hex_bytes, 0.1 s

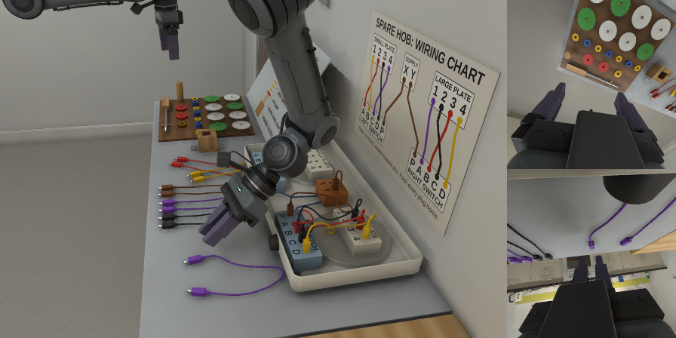R -79 531 597, -68 68 -27, 37 0 -93, 17. L -253 374 1256, 0 100 0, 40 0 -91, 94. Base. Camera 589, 1 54 84, 100 -1 0

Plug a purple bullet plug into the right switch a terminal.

80D80580D800800800D11800800800800800800000800800800
